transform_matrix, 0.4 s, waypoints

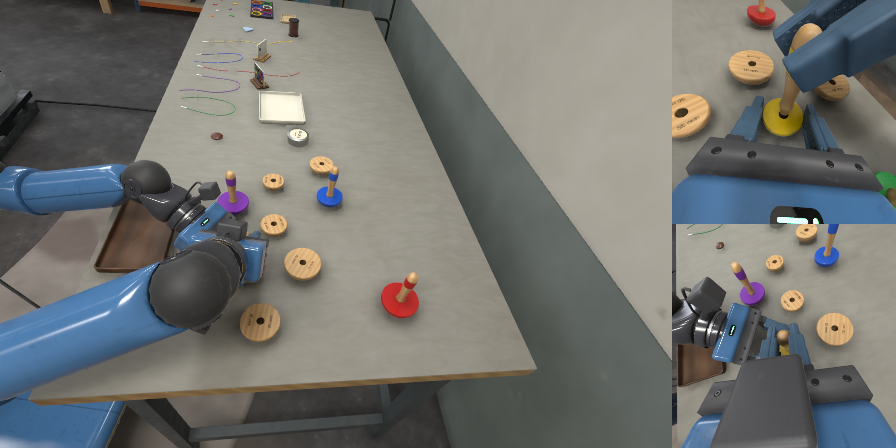R 589 156 105, 0 79 -62, 100 0 0, 17. L 587 155 24, 83 -30 -47, -34 -94 0, 55. Camera 705 -186 558, 4 67 -74, 99 9 14
right matrix: 0.004 1.000 0.000 0.589 0.617 -0.002 0.787 0.156 0.787 -0.003 -0.617 0.105; gripper: 0.017
left matrix: 0.444 -0.338 0.830 0.587 -0.155 -0.941 -0.300 0.155 0.883 0.004 -0.470 0.024; gripper: 0.055

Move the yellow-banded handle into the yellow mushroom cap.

right matrix: 0.004 1.000 0.000 0.587 0.617 -0.002 0.787 0.156 0.787 -0.003 -0.617 0.103; gripper: 0.000
left gripper: 0.043
